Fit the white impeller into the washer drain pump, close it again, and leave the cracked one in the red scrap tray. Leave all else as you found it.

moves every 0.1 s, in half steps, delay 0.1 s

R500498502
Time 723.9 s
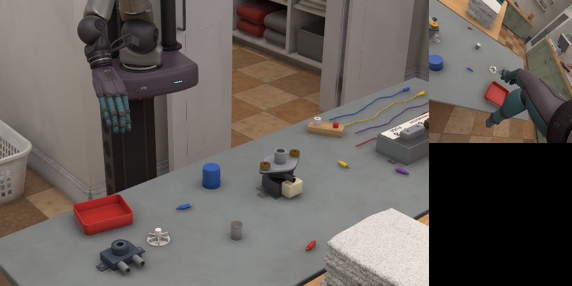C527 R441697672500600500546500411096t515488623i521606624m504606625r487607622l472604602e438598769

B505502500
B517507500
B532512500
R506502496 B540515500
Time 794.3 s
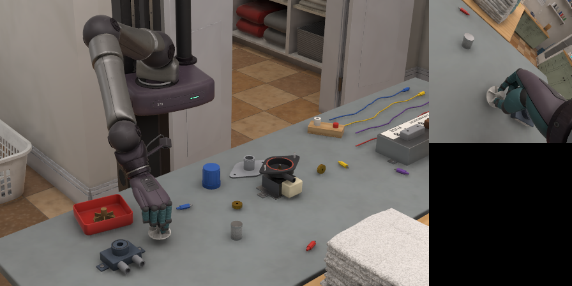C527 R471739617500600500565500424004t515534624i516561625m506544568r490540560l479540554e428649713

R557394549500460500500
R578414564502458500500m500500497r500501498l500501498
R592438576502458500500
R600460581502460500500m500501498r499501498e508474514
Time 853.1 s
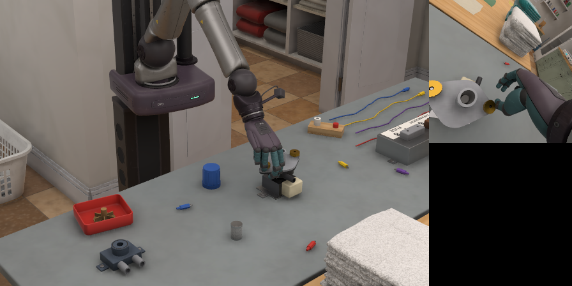C527 R539729663500600500550500413025t511532622i524573625m506572625r490541566l479539559e487619741

R509500532t504487502
R521500525t507488502
R528500515t510493501
R530500503t511498501
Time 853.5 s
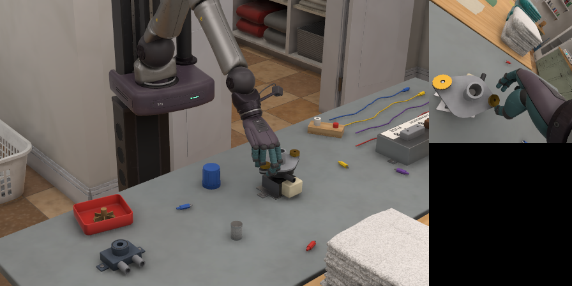C527 R539729667500600500550500413041t507517624i524573625m506572625r490541566l479539559e487618744

R530498491t510504501
R522498481t507508500
R511498474t503510500
R497500472t500510499
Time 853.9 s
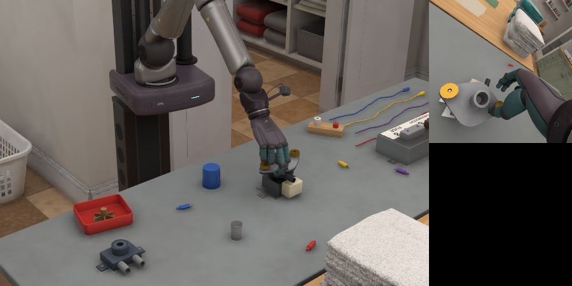C527 R544729667500600500550501414045t520512625i524573625m506572625r490541566l479539559e491619744

R487500474t497512499
R477500479t494512499
R468500487t492508499
R458500495t490503500
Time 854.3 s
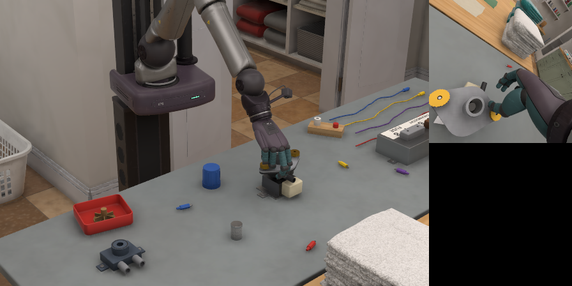C527 R544729663500600500550500413034t525524624i524573625m506572625r490541566l479539559e490621741

R452500505t489497500
R457502521t490492501
R471500539t493490501
R495498546t500494501
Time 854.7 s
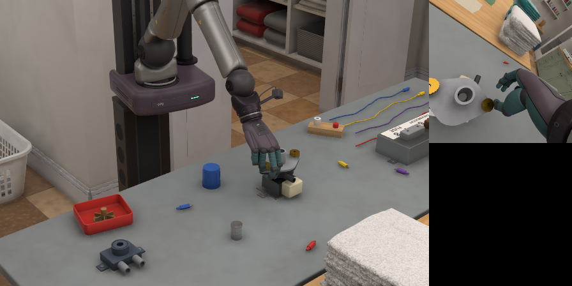C527 R537729662500600500550501413030t513528623i524573625m506572625r490541566l479539559e485619741

R511498546t503496501
R517498536
R509498522t502499500
Rt501500500
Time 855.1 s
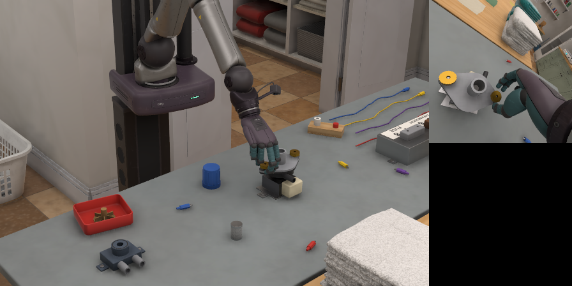C527 R538729670500600500550500413036t514521624i524573625m506572625r490541566l479539559e487617746

hold
hold
Rt500505500i500495500m500495500
hold
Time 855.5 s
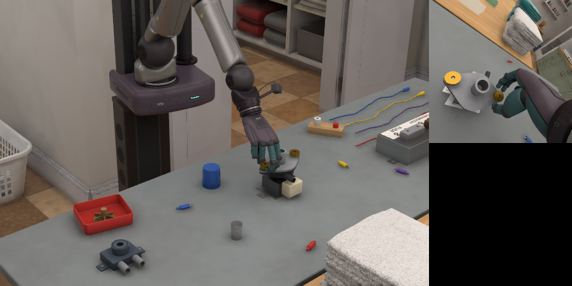C527 R538729671500600500550500413036t515521624i524573625m506572625r490541566l479539559e487616747

R498496502t500505500i500495500m500495500
Rt500504500i500495500m500495500
Rt500504500i500495500m500495500
R498498500500502500500t500499500i500495500m500495500
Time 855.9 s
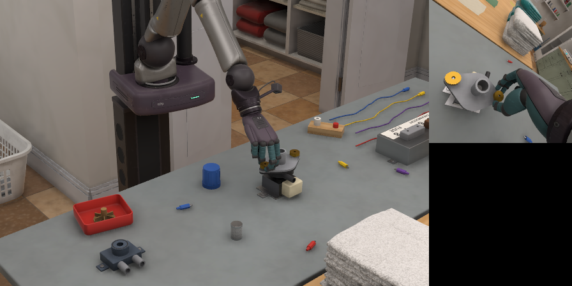C527 R538729671500600500550500413024t515527625i524566625m506566626r490541566l479539559e487616747

R498500500500516500500t500499500i500495500m500500499
R496500502500534500500t500503499i500499499m500498499
R498500504500558500500t501515497i499496499m500494498r500500499l500500499e600520571
R498498502500574500500t503523493i498491497m500489496r500500497l500500497
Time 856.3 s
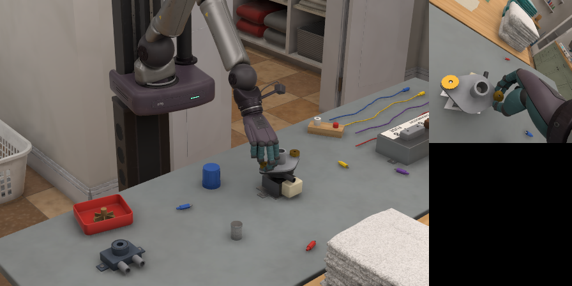C527 R538729671500600501539501408022t514527624i524563625m506565625r490541566l479539559e492617750

R498498500498590502500t504529489i497486495m500485493l501500497e624550587
R498498500498602502500t504527490r500500497
R498496500498614502500t504527490i497485495m499484494r500500497l501501498
R498496500498620502500m499485494l500500498
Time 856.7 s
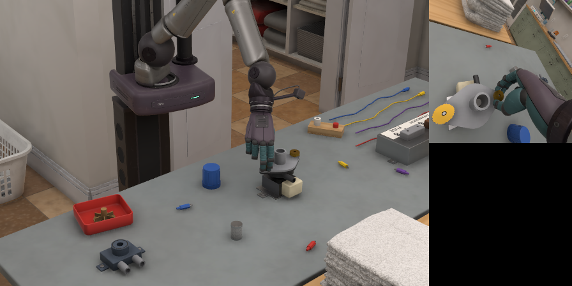C527 R538729671500600501479501402019t514529624i524563625m507564625r490540562l479539556e516627767

R498496500498622502500r500500497l500500498
R498496502498622500500t503525491i498487496m500487495l500500498
R498498502498622500500t504528489i498486495m499486494r500501497l500501498
R498498502500622500500m499485493l500501498
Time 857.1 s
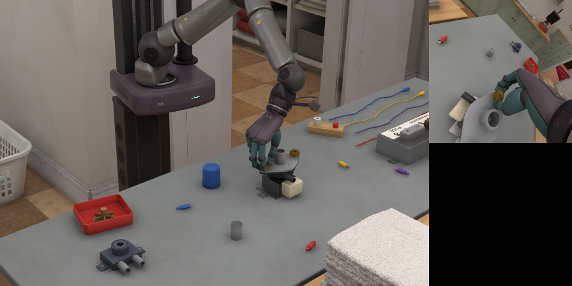C527 R538729671500600499419500441019t513529624i524562626m506564626r490541559l479540553e529643766

R498498502502616500500t505525491i497488495m499486493r500501497l500501498
R496498502502604500500t506527490i497486495m500484493r500501498
R496498504502592500500l500501499
R496496504502586500500t508527490r500501499
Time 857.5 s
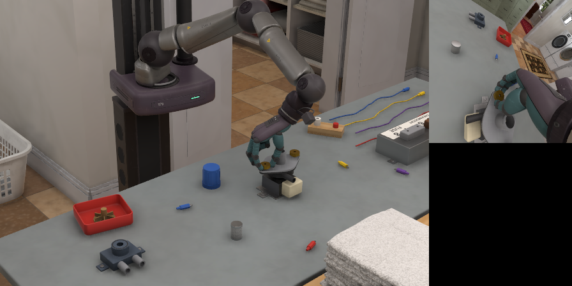C527 R538729670500600499400500494019t512530624i525562625m507565626r490542557l478541551e531653755

R496496504502580500500t509527490m498483492r500501499
R496498504502570498500
R498498508502552498500
R498498508500532498500
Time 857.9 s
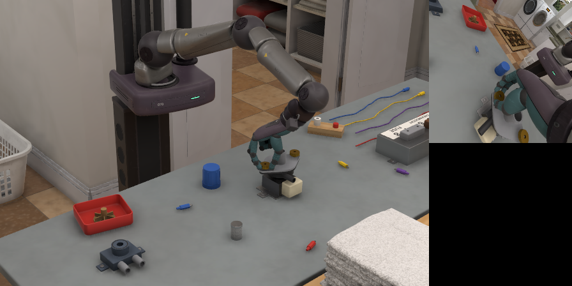C527 R538729670499600500409500541018t513530624i525560625m505565626r490543556l478542551e527662740

hold
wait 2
Rt507524492i497489496m501487495
R500496506502498500500t503510497i498495498m500494498
R500480504t500499500i500501500m500501500
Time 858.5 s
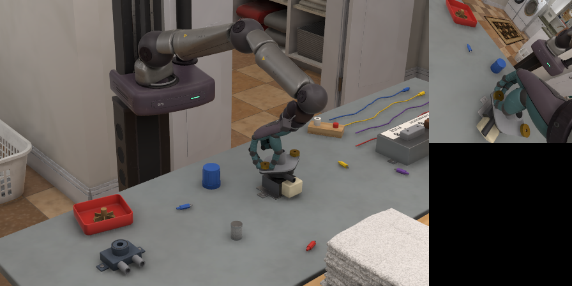C527 R538729670499600499412500547018t513530624i525561625m506564625r490543556l478542551e527662739

R498460504500496500500
R498430504500486498500t500498500i500501500m499503500
R496408504500474498500t500495500i500503500m499504500
R490398510500464500500t501485500i500516500m500515500r500500503l500499504
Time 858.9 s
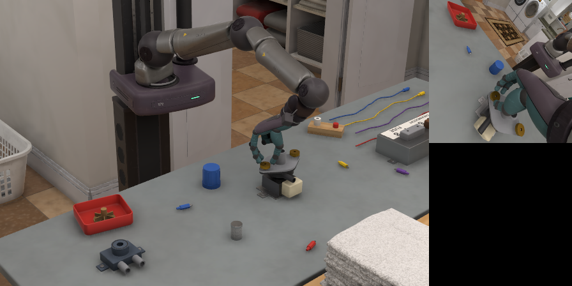C527 R539724671499600500410500544021t513528624i526563625m505566626r490543556l478542551e526660740

R482392518500458500500t501476500i499526500m501524500r500499504l500499503
R471398537500456500500m502520500r500498507l501498506
R463410549500456500500t501488500i498513499r500499504l500499503
R463434551500464500500r499501503l500500503
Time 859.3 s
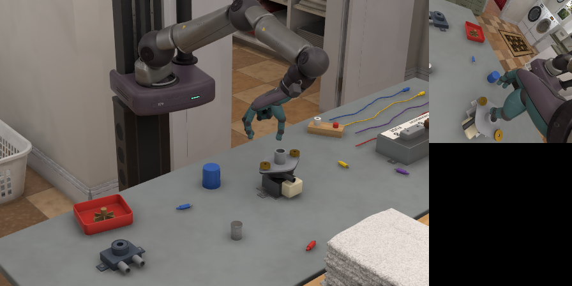C527 R536704675500600500402500520069t514505624i525588626m506589626r490541562l478540556e525643754

R469456541500474502500i499501500r500500502l500500502
R479476525500486502500r500500502l501499502e495474538
Rl501500501e502494518
Rr500499501l501500501
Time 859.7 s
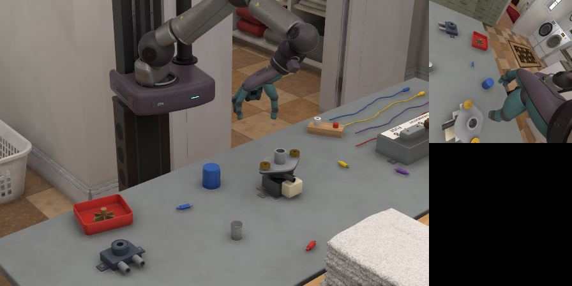C527 R531697681500600500400500505073t515503624i524591625m506591626r490541564l478539559e523636763

Rr500499501
Rr500499501
hold
Rr500500501
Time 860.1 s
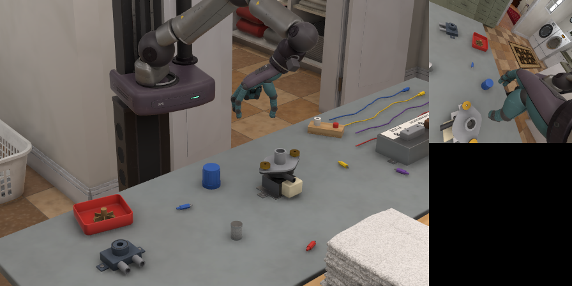C527 R531697681499600500400499505073t515503624i524591625m506591626r490540565l479539559e523636763

hold
R496498500
hold
hold
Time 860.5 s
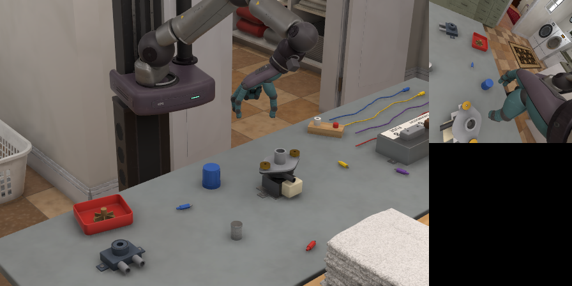C527 R531697681499600500400499505073t515503624i524591625m506591626r490540566l479539559e523636763

hold
hold
hold
hold
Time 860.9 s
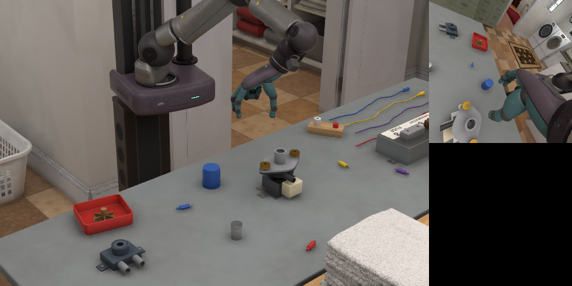C527 R531697681499600500400499505073t515503624i524591625m506591626r490540566l479539559e523636763

done
